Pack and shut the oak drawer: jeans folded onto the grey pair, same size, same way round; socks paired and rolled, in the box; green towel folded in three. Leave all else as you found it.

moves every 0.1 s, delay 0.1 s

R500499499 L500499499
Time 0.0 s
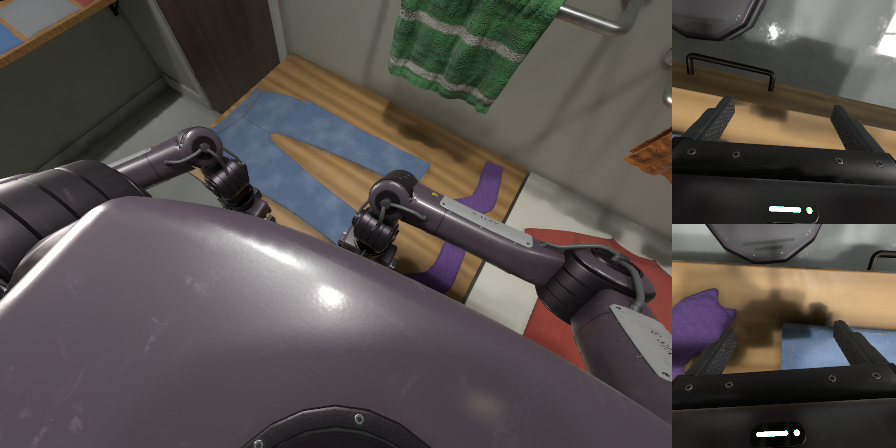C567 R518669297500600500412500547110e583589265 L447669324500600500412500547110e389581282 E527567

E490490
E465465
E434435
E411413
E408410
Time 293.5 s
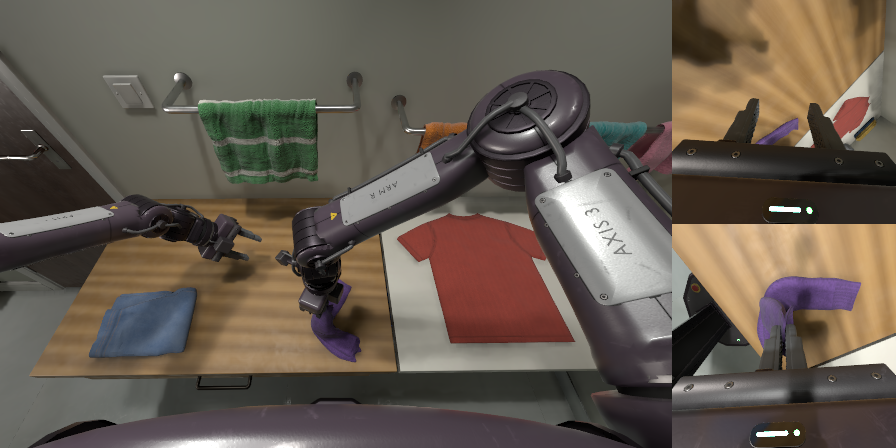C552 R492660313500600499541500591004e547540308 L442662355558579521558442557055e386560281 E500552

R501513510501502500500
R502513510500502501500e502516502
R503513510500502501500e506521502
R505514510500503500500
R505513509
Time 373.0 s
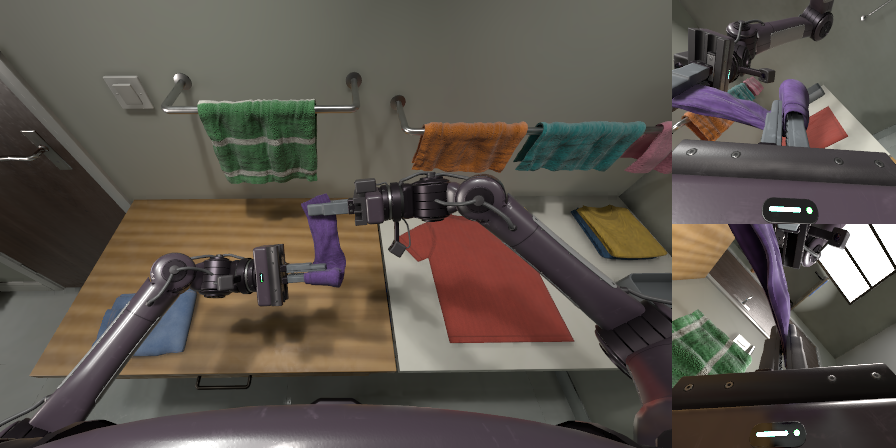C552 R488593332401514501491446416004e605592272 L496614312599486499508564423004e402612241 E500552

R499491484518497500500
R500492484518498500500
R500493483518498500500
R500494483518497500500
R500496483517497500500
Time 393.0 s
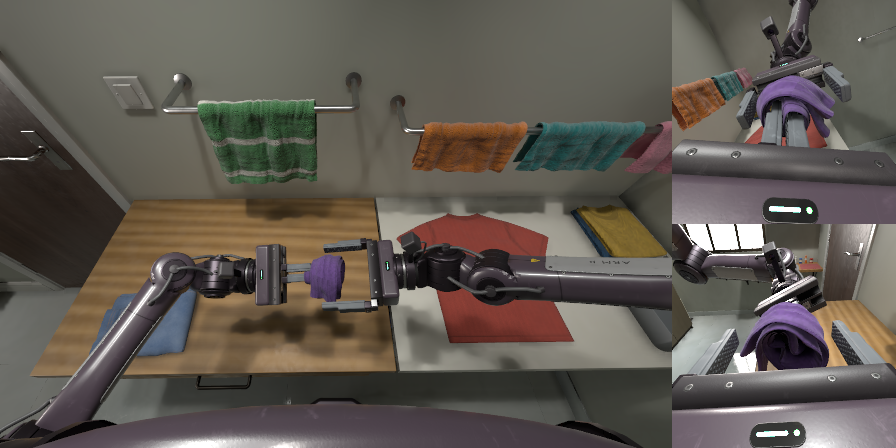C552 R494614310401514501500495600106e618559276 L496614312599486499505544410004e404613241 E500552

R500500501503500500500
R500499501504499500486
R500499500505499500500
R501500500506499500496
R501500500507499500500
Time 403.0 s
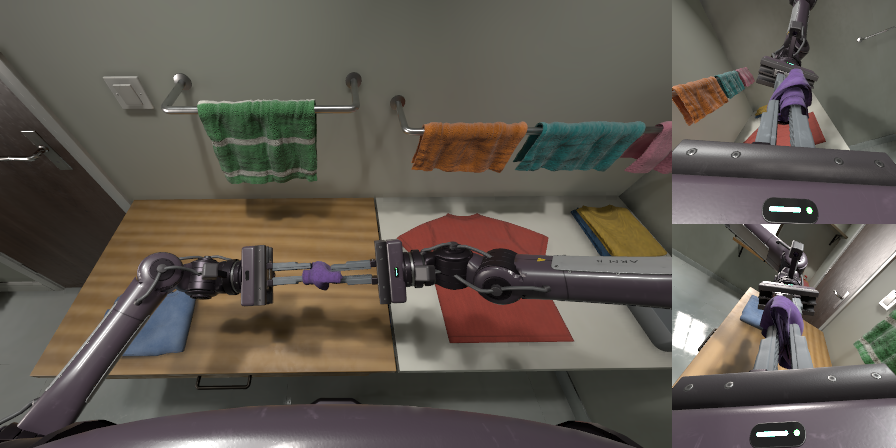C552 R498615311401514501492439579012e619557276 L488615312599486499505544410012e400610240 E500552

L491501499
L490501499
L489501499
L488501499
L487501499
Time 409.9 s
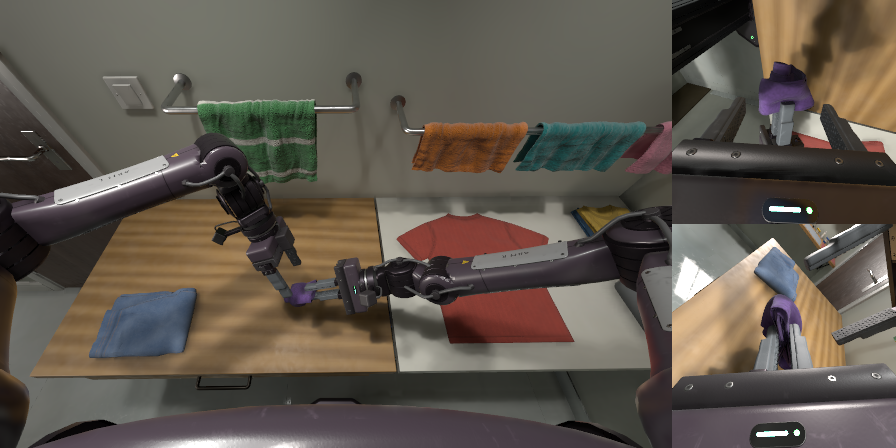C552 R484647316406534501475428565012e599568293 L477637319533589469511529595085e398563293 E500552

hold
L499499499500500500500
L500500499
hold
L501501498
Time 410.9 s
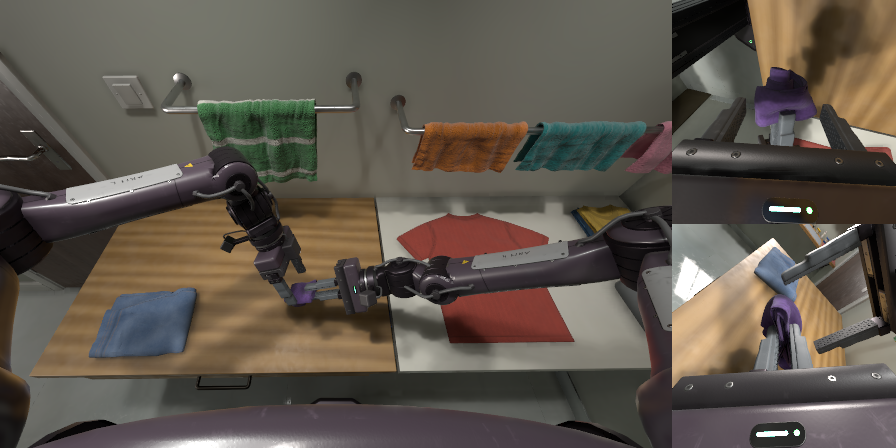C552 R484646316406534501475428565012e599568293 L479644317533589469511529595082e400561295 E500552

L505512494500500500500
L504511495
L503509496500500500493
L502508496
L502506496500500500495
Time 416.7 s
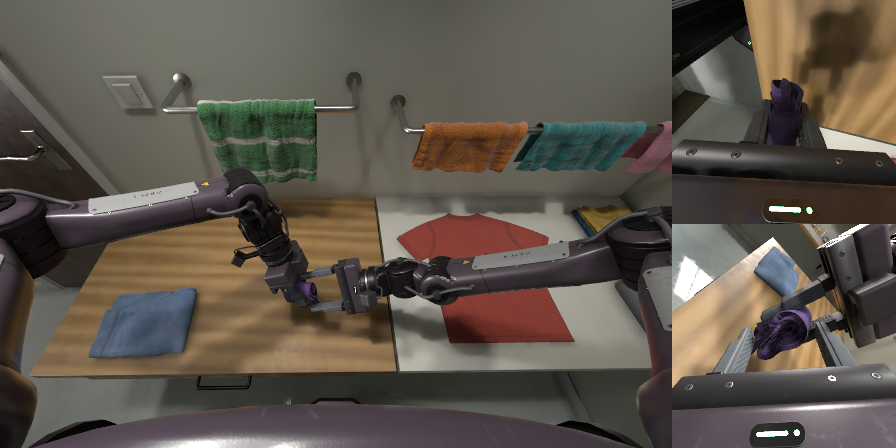C552 R484646316406534501475428565070e600568293 L482651314532589469511529595028e402565296 E500552

hold
hold
hold
R500499499500500500513
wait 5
R500500499500500500513
hold
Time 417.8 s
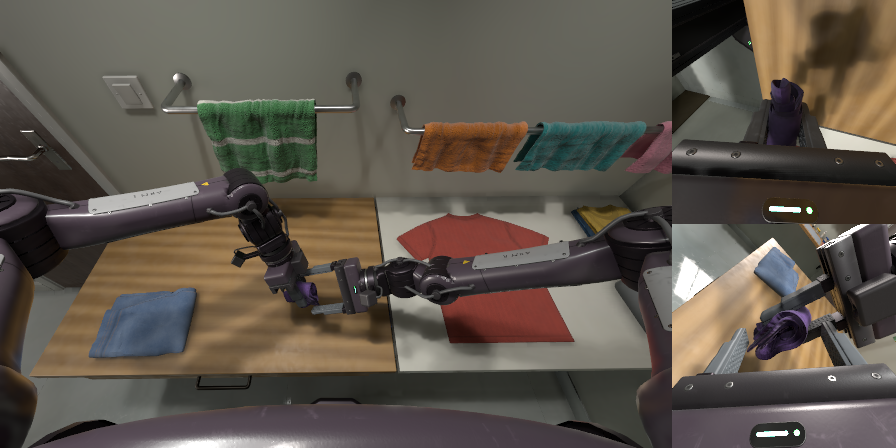C552 R484646316406534501475428565090e600568293 L482651314532589469511529595028e402565296 E500552

R501499499
R506497499
R512495499
R515494499
R515494498
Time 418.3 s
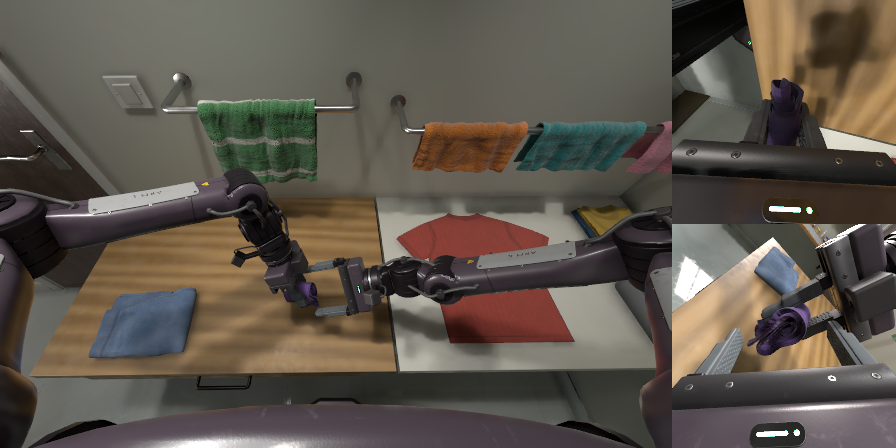C552 R487645316406534501475428565096e603566291 L482651314533589469511529595028e402565296 E500552

R515494499 L497500499
R514494499 L493500499
R514494498 L490500499
R514495499 L490499499
R508496499 L490499499
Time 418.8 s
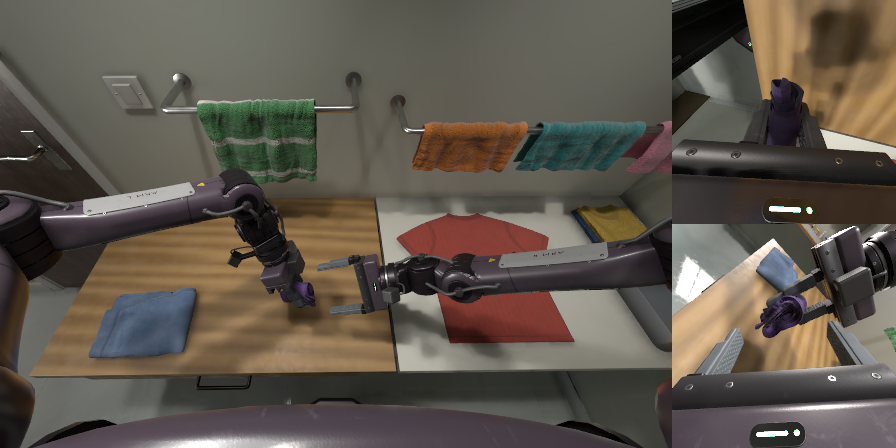C552 R495642316406534501475428565096e608562287 L479652314533589469511529595028e399564294 E500552

L490499499
L488500500504499501500
R500500499 L488501501509499502500
L488502501511498502500
L487502502512498502500
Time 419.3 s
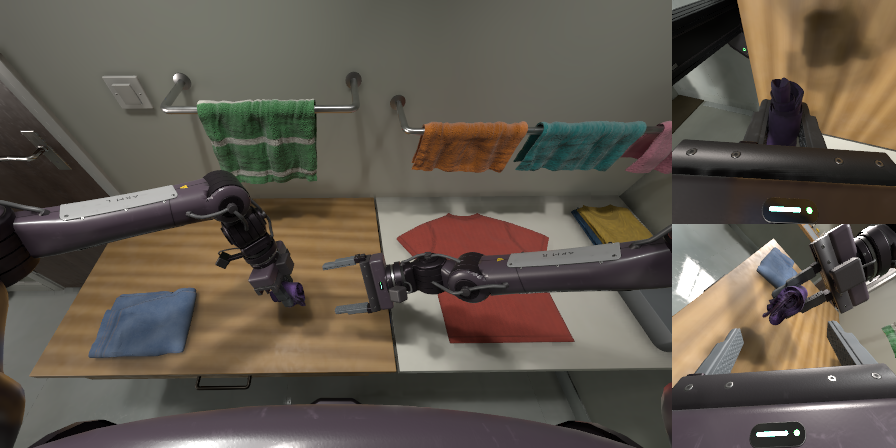C552 R497642316406534501475428565096e609562286 L473652315531592477509521597028e393563289 E500552

R500499499 L487502502512498503500
L487503502511498503500
L487504503511498502500
L487504503512498502500
L486505502512498503500
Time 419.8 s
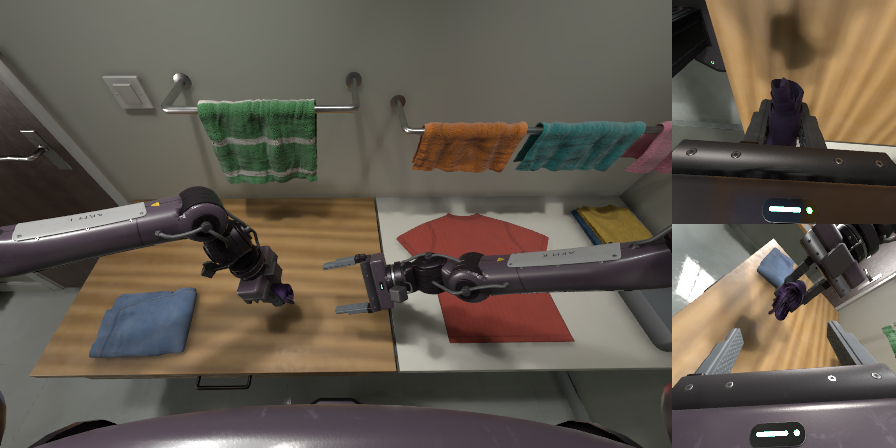C552 R497642316406534501475428565096e609562287 L465654317527596501505498600028e386562281 E500552

L486505502511498503500
L486506502511498503500
L486506503512498503500
L485507503512498502500
L485507502511498502500
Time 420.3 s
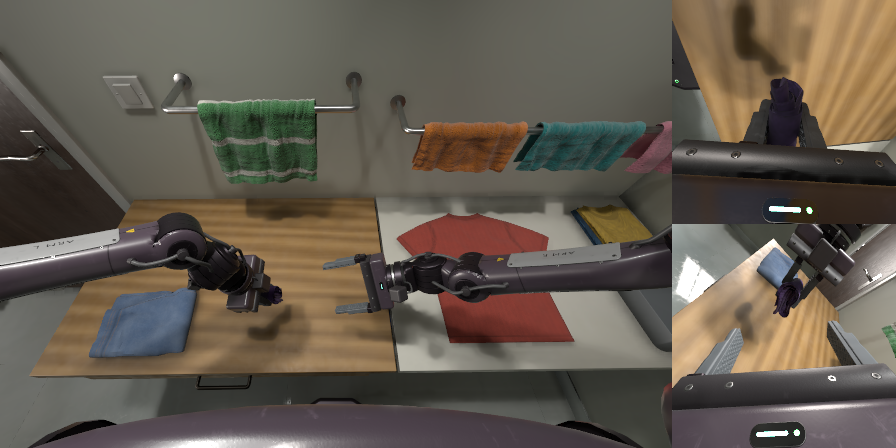C552 R497642316406534501475428565096e609562287 L458657319522595521502478598028e380563272 E500552

L485507502511498503500
L484507503512498503500
L484509502512499502500
L484509503512498502500
L484509503512498502500
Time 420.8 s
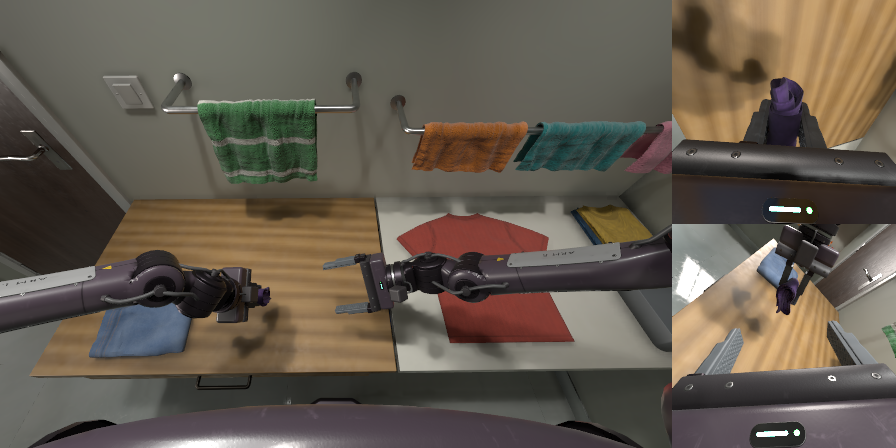C552 R497642316406534501475428565096e609562287 L449662321517590541500458591028e375564262 E500552

L484509503512498503500e496501490
L483509503511498503500e498502493
L483510503512498502500e499504494
L482511503512498502500
L482510503512498502500
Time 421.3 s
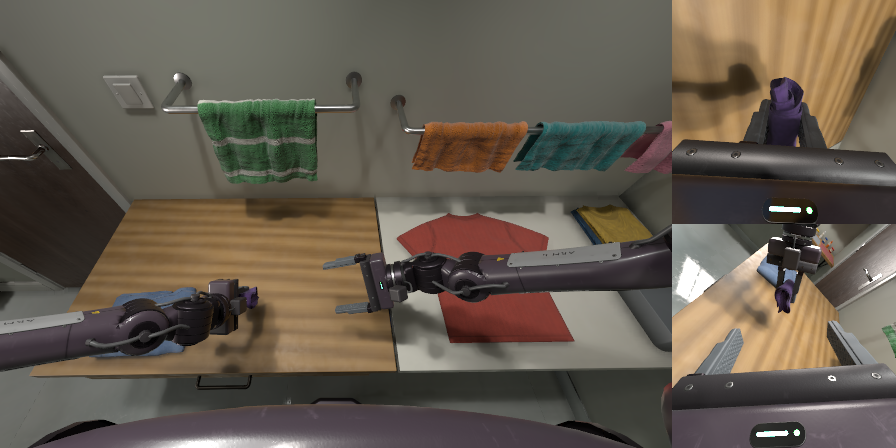C552 R497642316406534501475428565096e609562287 L440668322510579560499440580028e374565257 E500552

L482510503512498502500
L482511502512498503500
L481512502512498503500
L481512503512498502500
L481512503512498502500
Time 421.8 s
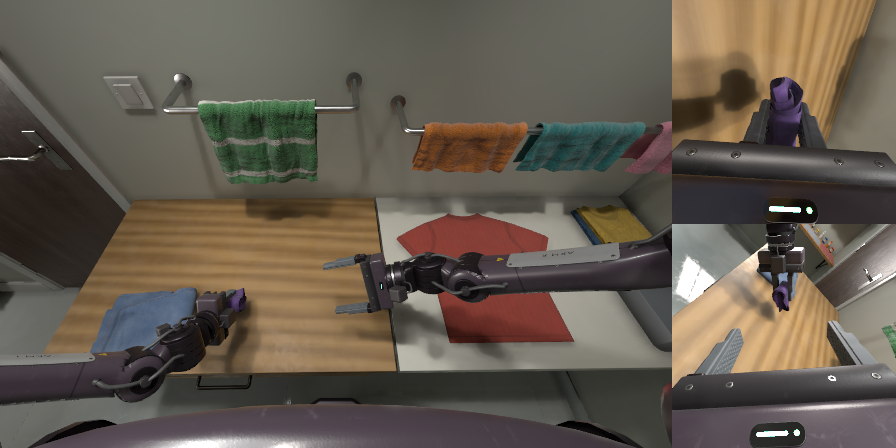C552 R497642316406534501475428565096e609562287 L429675324505565576500424565028e377574259 E500552

L481511502511498503500e509522501
L487507501508498502500e506516498
hold
hold
hold
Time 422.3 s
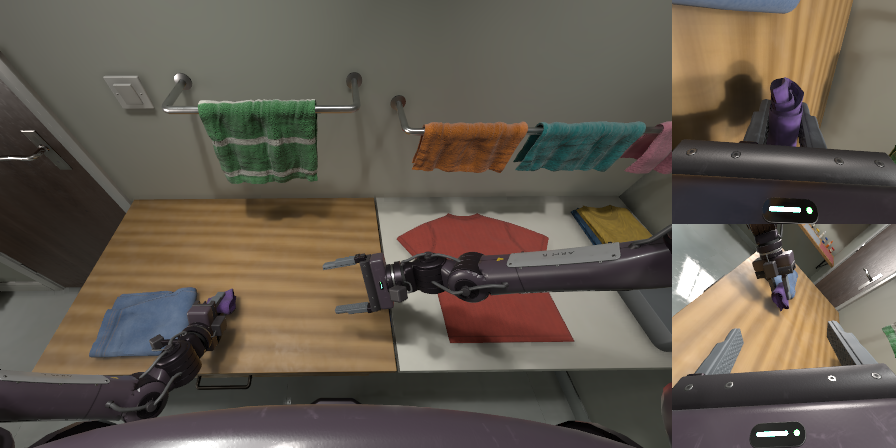C552 R497642316406534501475428565096e609562287 L422679326501554584501416554028e379580259 E500552

hold
hold
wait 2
L501503498
L501507497
L500509495
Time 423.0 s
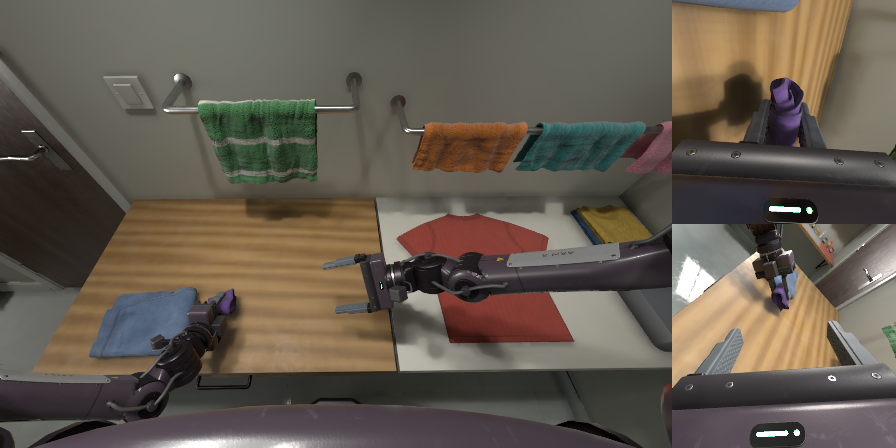C552 R497642316406534501475428565096e609562287 L423680325501554584501416554028e380581259 E500552

L500509495
L501508495
L501507495
L500505495
L500503496500500500506
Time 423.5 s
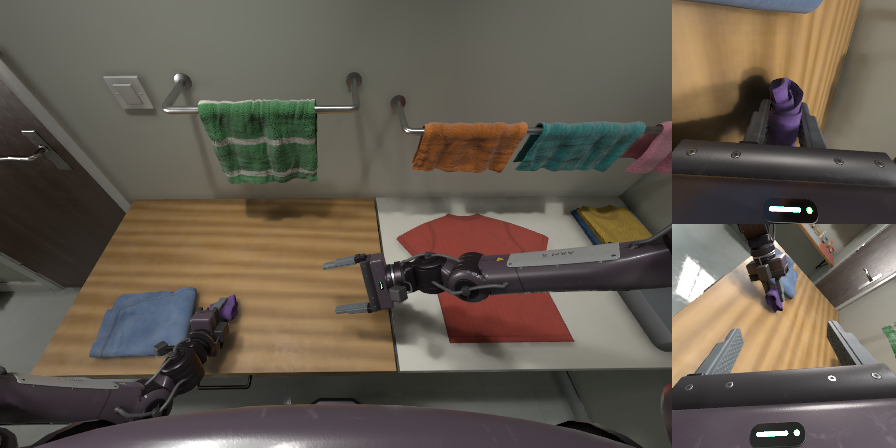C552 R497642316406534501475428565096e609562287 L422685323501554584501416554028e382584259 E500552

hold
L501498500500500500512
L501497501
L500496501500500500518
L500496501
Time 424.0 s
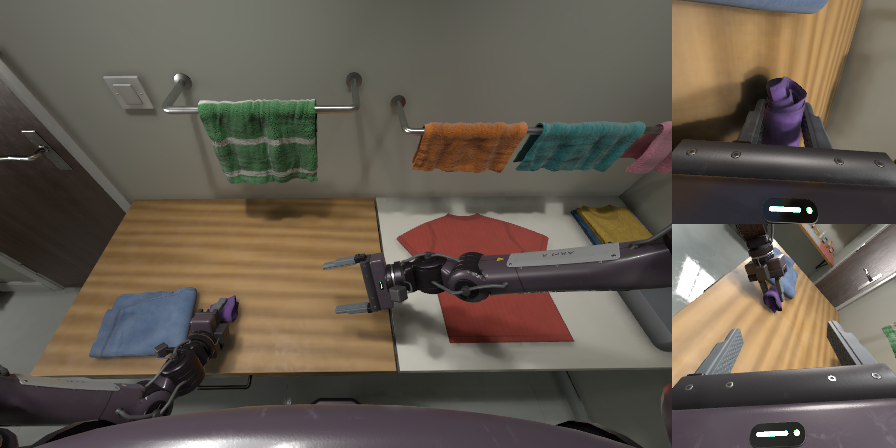C552 R497642316406534501475428565096e609562287 L422685323501554584500416554046e381584259 E500552

L500498501500500500507
L500496502
L500497501500500500509
L500496502
L500498501500500500506
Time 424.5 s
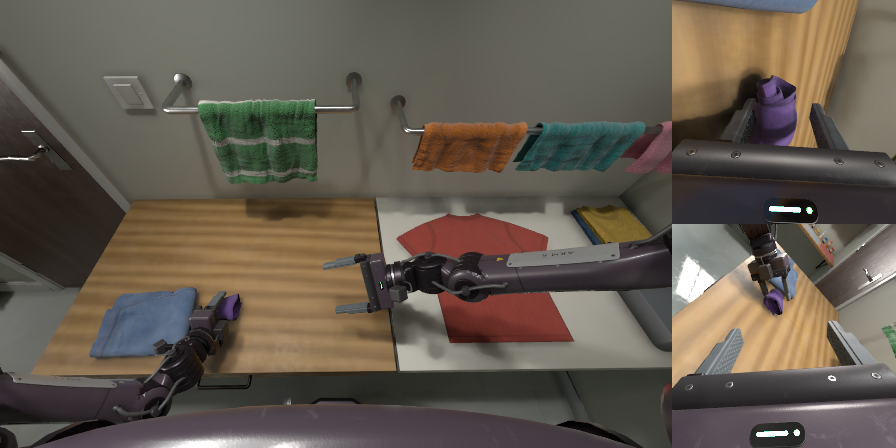C552 R497642316406534501475428565096e609562287 L422683324501554584500416554062e380582259 E500552

L500496502
L500498501
L501498501
L501498500
hold
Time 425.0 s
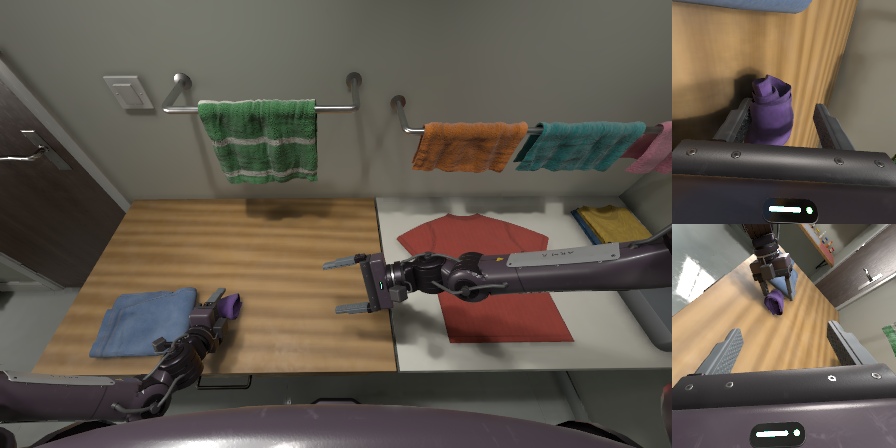C552 R497642316406534501475428565096e609562287 L423682325501554584500416554068e380582259 E500552

hold
hold
hold
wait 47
L501499498498500501503
L501499497496500501504
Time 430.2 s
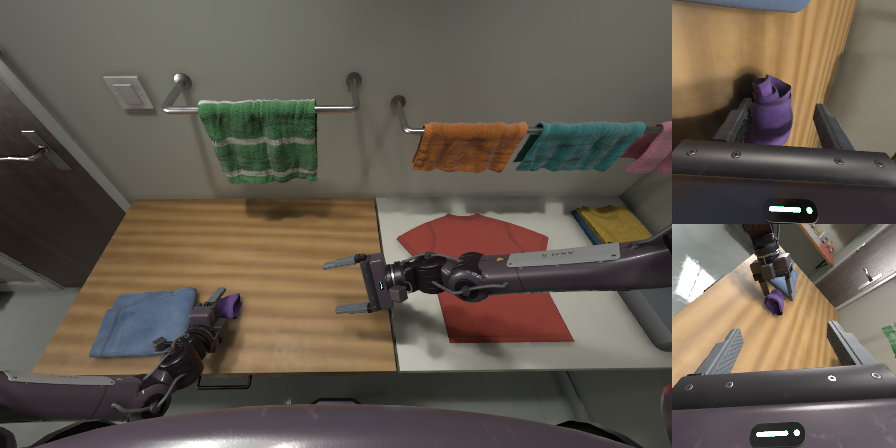C552 R497642316406534501475428565096e609562287 L423682325501555583501417555068e380581259 E500552

L500499497496500500500
L500499497496500500506
L500499496495500500500
L500499495495500500500
L500500495495500500500
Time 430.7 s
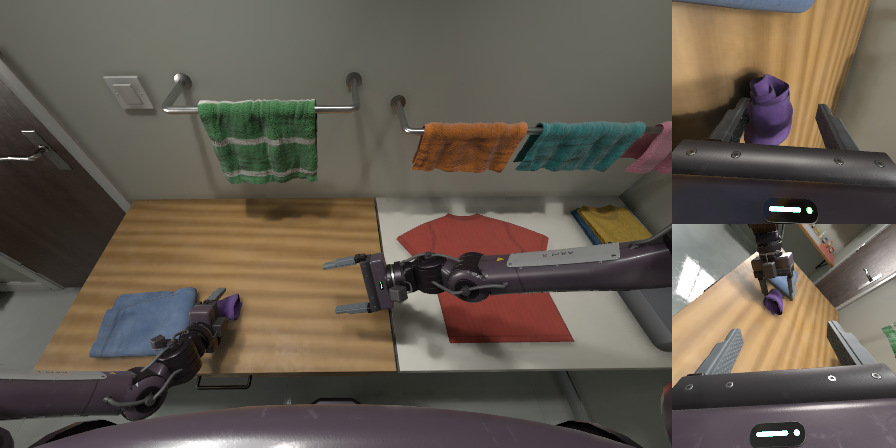C552 R497642316406534501475428565096e609562287 L422682323500562578501422562074e378577257 E500552

L501500495496500500504
L500499495496500500500
L500499495495500500500
L501500496495500500500
L501500496496500500500
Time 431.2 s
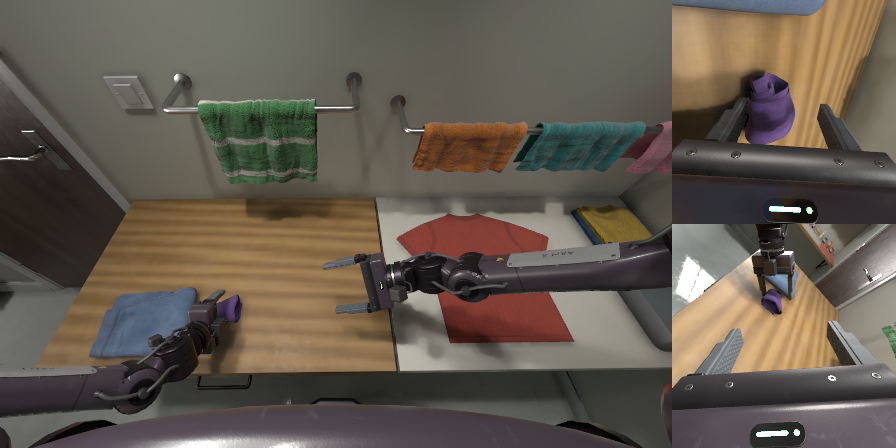C552 R497642316406534501475428565096e609562287 L422682321500569572501428569078e376574256 E500552

hold
L500499498499500500503
L500499499
hold
hold
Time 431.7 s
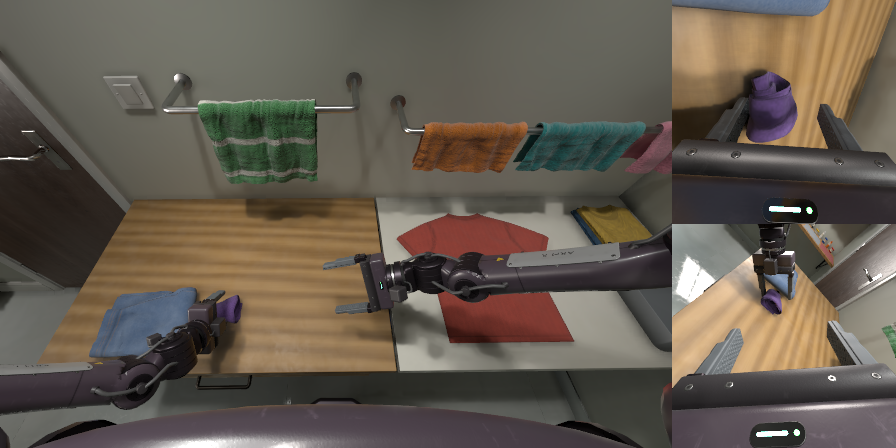C552 R497642316406534501475428565096e609562287 L422682321501571571501429571079e375573256 E500552

hold
hold
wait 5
L501500497499500500500
L501500496
L500499495498500500500
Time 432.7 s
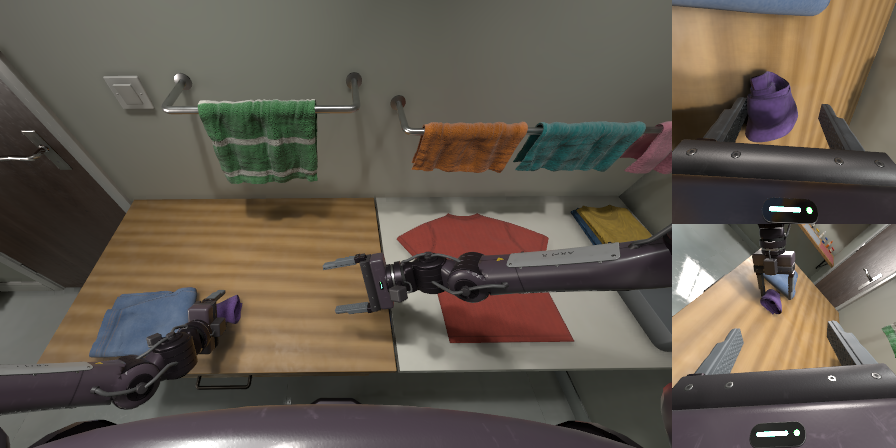C552 R497642316406534501475428565096e609562287 L422682320501571570501430571081e375573256 E500552

L500499494497500500500
L500499494498500500500
L501499493498500500500
L501499492498500500500
L500498493498500500500
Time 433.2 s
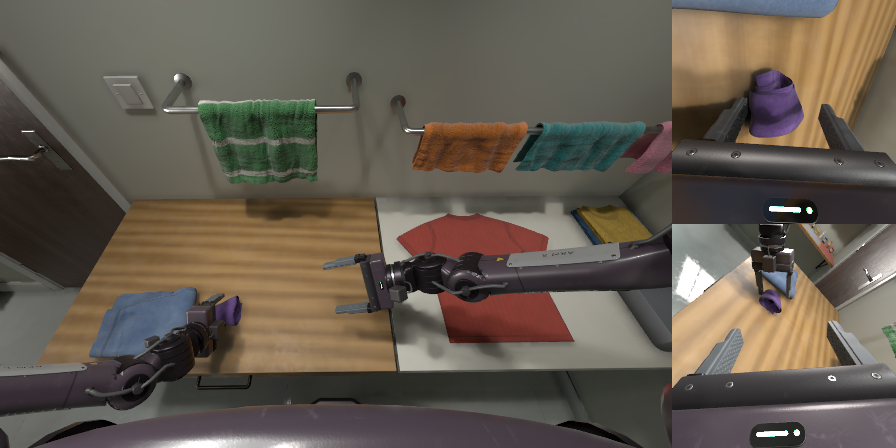C552 R497642316406534501475428565096e609562287 L422682317501574567500433574081e374571254 E500552

hold
hold
hold
hold
R505498504498502502497 L501490496
R509497510496504503496 L501480492
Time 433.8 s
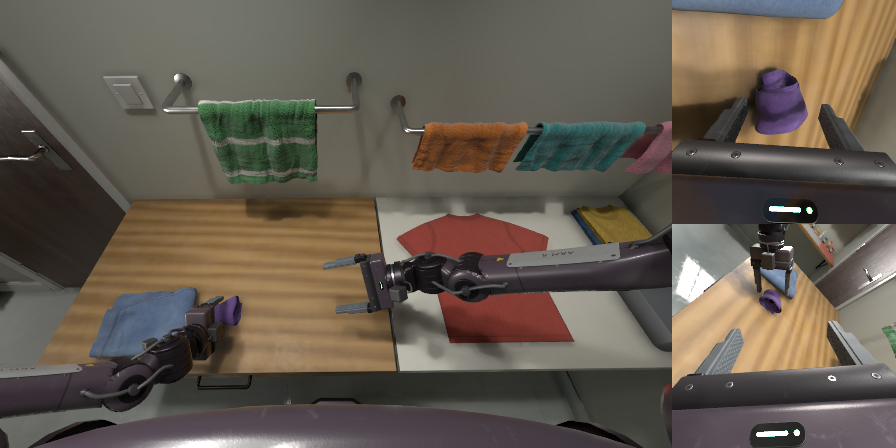C552 R497642316406533501475429565096e609563287 L422681316501575566500434575081e374569253 E500552

R511496511495504504500 L501476491
R512495511495505504500 L501478492
R511496512495505504496 L501480495
R511496512496505504500 L501481497501501501497
R511496512496505504500 L501482498505505504500
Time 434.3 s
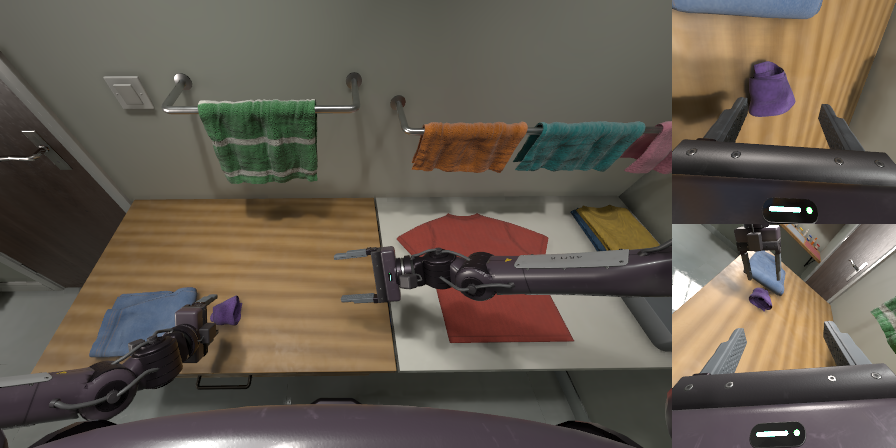C552 R503640323404527507486434574088e612565283 L422670313501575566501434575081e370562246 E500552

R510496512495505504496 L500484499509509507500
R510496511495504504500 L500484500511510508500
R511496511496504504496 L501484502511510508500
R511496512496505504500 L501484502511511508496
R510496511495505504500 L502484503511511509494
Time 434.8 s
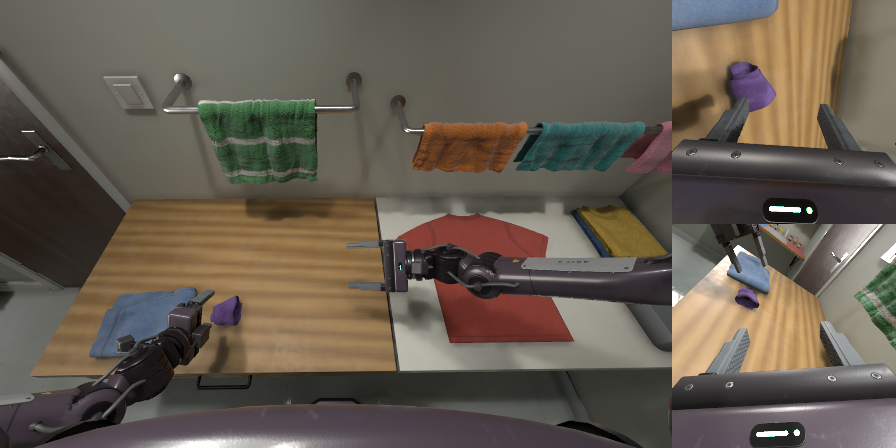C552 R509638330403521513498440580080e614567280 L423661313504564577522424562074e370561244 E500552

R510496511495505504500 L502485504511510509500
R511496512495505503495 L502485505511510508500
R511496512496505503500 L502485506511511508500
R510496512496505504500 L502485506511511508496
R510496511495505504500 L503485507511510508500
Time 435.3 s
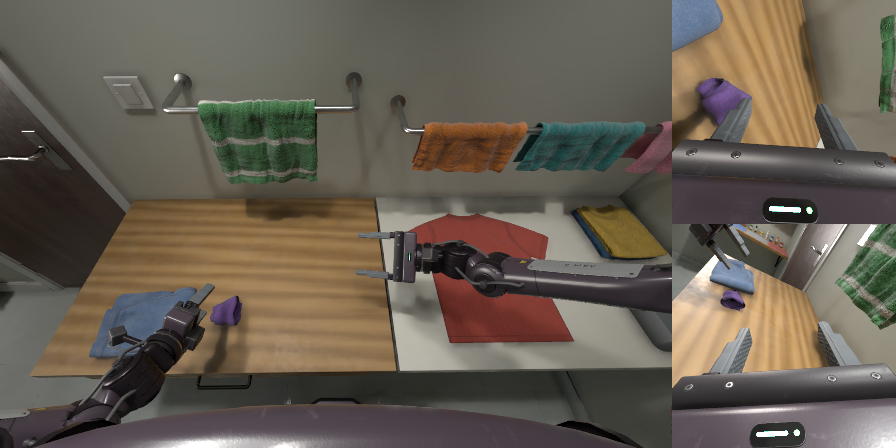C552 R514636337403516520509448585075e615569278 L423653316512548587545419538068e370562244 E500552

R510496511495505504495 L503485509511510508500
R511495512496505504500 L504486510511511508500
R511496511495504504500 L503486510511511508496
R511495511495504504500 L503486511511511508500
R510496511496505504495 L504486512511511508500
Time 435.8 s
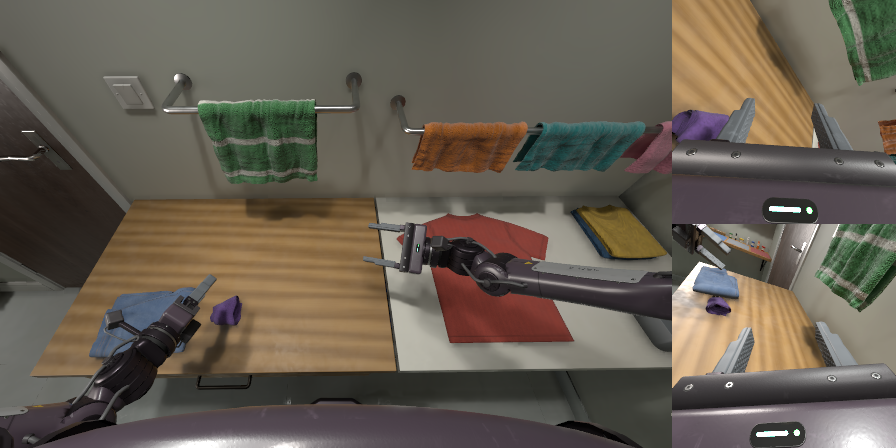C552 R520634344404511527520457588070e616571276 L425645322524532592562423511064e370561244 E500552

R510496512496505504500 L504487513511510508500
R510496512495505504500 L505488514511510508495
R510496511495505504500 L505488516511511508500
R511496511495505504495 L505487517510511508500
R511496511496505504500 L505488517510510508500
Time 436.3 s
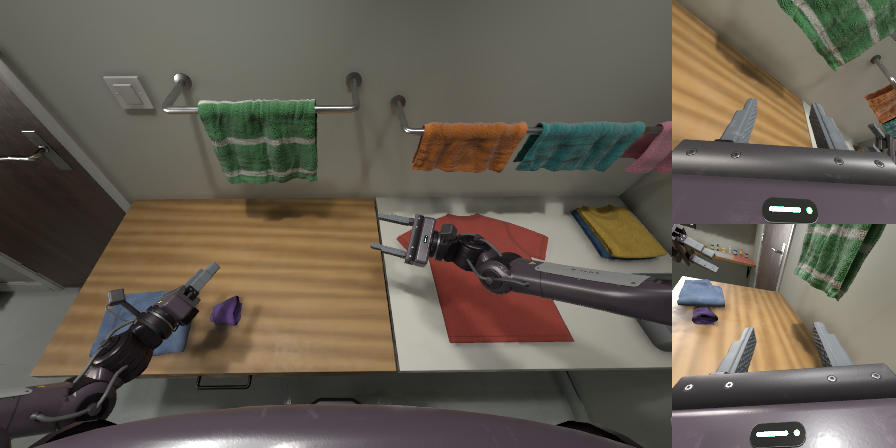C552 R525632351407506535531467589060e616573274 L427639330539518590573434482059e370562245 E500552

R510495512496505504500 L505489518511510508496
R510496511495505504500 L505489519511511508500e503504513
R510496512495504504495 L505490520511511508500
R510496512496504503500 L506490522511510508500
R510496511496505503500 L506491522510510509496
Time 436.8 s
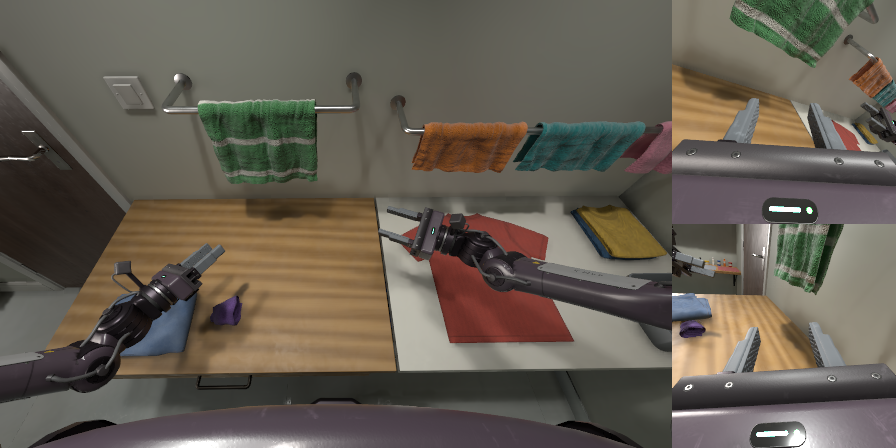C552 R531630358410503543541478588055e616575273 L430633341555507583575452455055e372564252 E500552

R511495511495505504500 L506491524510511509500
R511495511495505504495 L506491525511511508500
R510496511495505504500 L506492526511510508500
R510496511495505504500 L506493527511510508496
R510496511496505504500 L506493528510510508500
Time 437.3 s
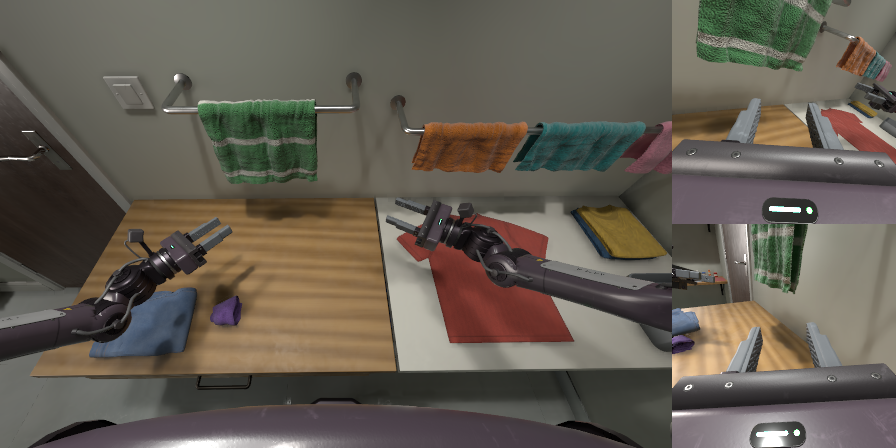C552 R536628364414501551550489586050e616576272 L433629356570501572570475432047e376568261 E500552

R511496512496505504495 L507494529510510508500
R511496511495505504500 L507494530511511509500e520512533
R510496510496504503500e498500504 L507496529510510508500
R506497506498502502500 L505496518506506505500
R502498501499501501500 L502498505502501501497
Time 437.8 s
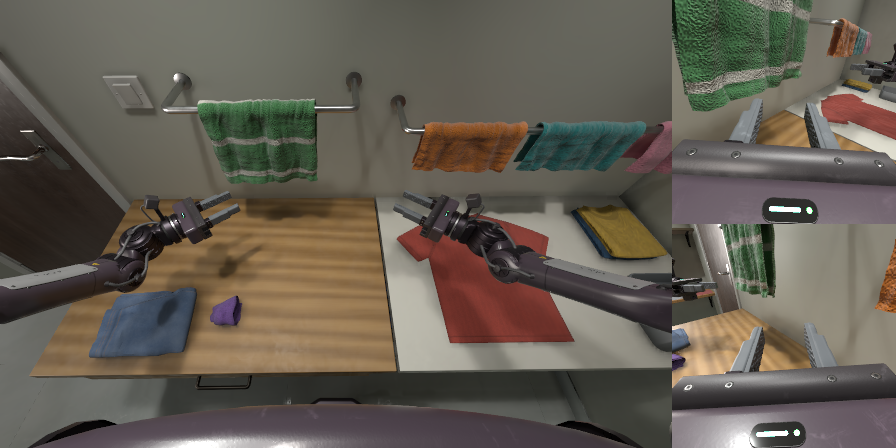C552 R542626371418500558558499582045e615576272 L437626372582500557557499418047e384573274 E500552

L500499498500499500497
L500499496500500500497
L500499498500500500497
hold
hold
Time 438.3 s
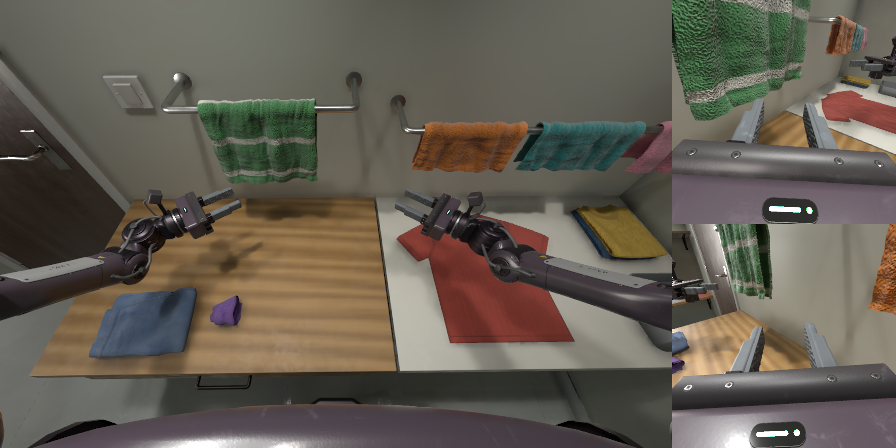C552 R542626371419500558558500581045e616576272 L437626372583500556556500417044e384573275 E500552

L500499499
hold
hold
hold
B500504500
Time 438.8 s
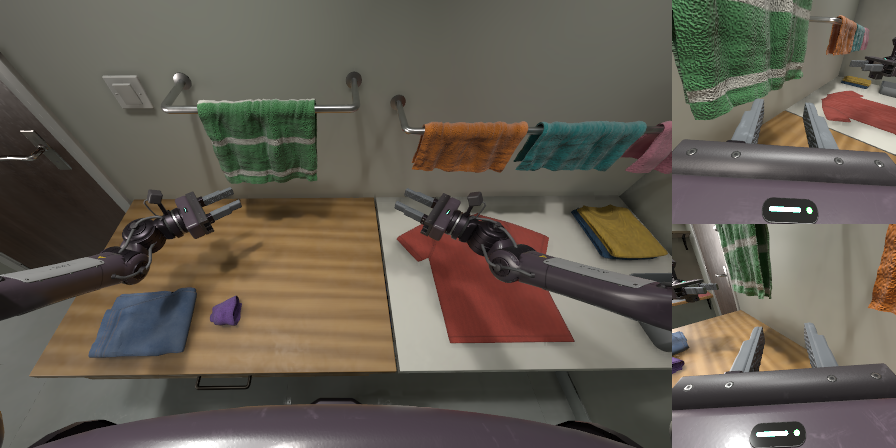C552 R542626371419500558558500581045e616576272 L437626372582500557557500418044e384573274 E500552

B502514500
B504528499
B505541499
R492498500 B506549499
B506550499
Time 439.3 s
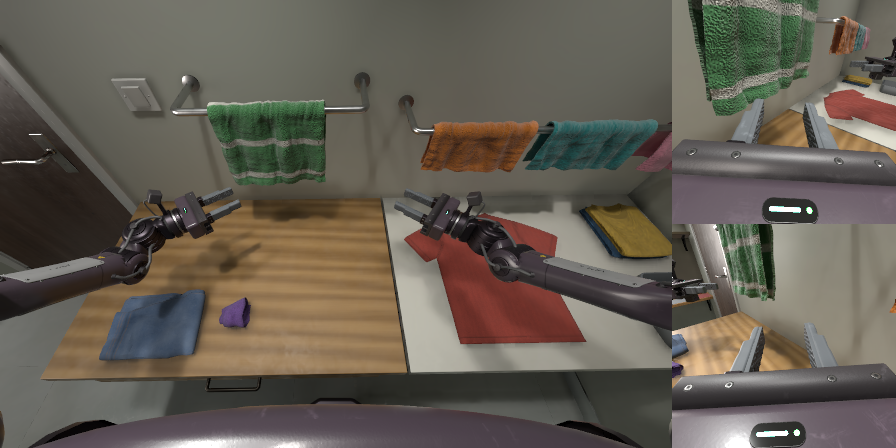C552 R540627371419500558558501581045e611576272 L435626372582500557557500418044e379574275 E500552

B506545499
B505536499
B503523500
hold
hold
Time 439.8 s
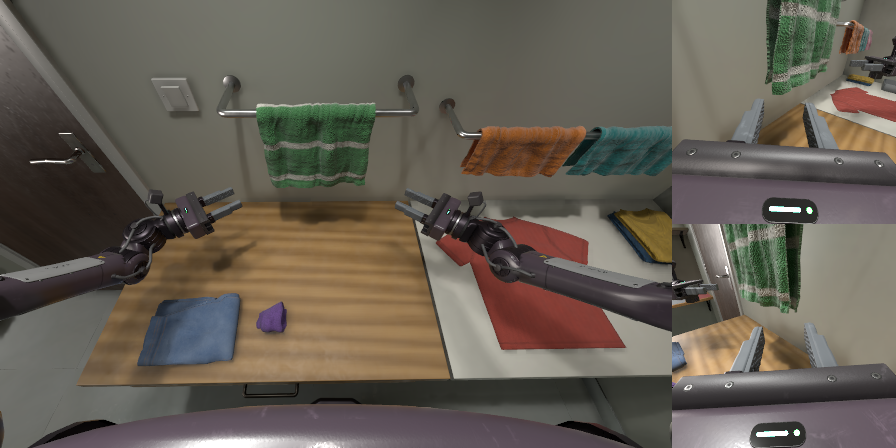C552 R543626371419500558558500581045e618576271 L438627372583500556556499417044e387573274 E500552

hold
hold
hold
hold
hold
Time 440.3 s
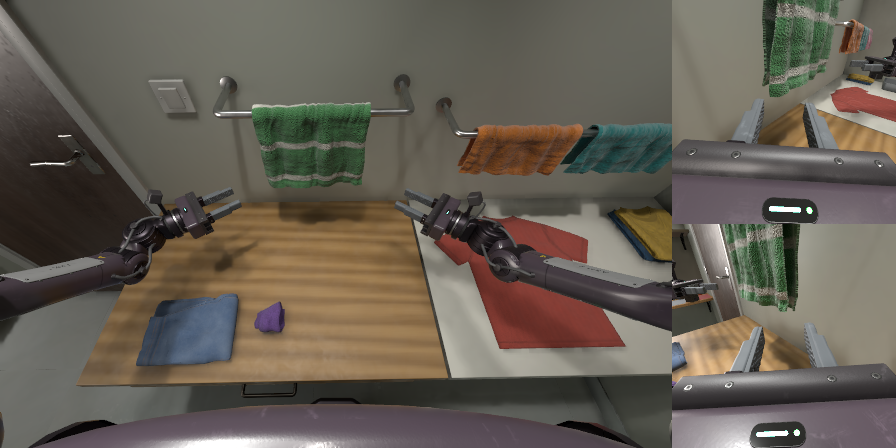C552 R541626371419500558558500581045e615576272 L436626372582500557557500418044e384573274 E500552

hold
hold
hold
R494499504500498500500 L507500504500502500500
R486499508500496500500 L512501509500504500500
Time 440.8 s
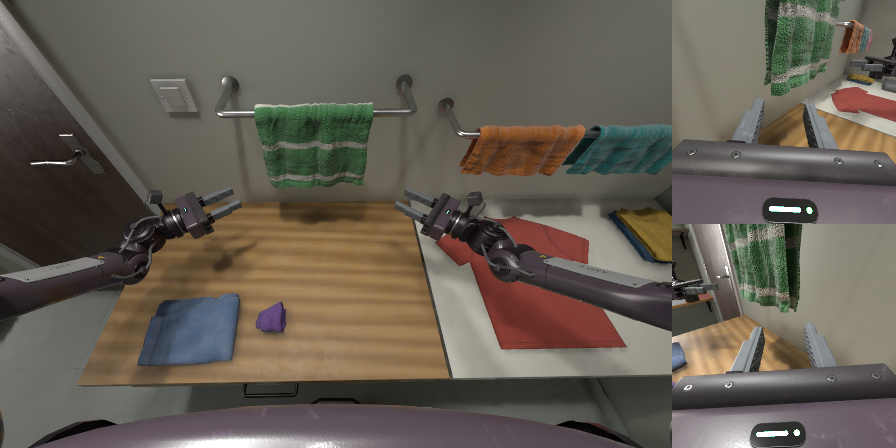C552 R541626371419500558558500581045e615577273 L437626372583500556556500417044e385574276 E500552

R483498511500495500500 L514501511500505500500
R484499511500495500500 L513501510500505500500
R485499509500495500500 L514501509500505500500
R485498508500495500500 L514500509500505500500
R485498509500495500500 L514500509500505500500
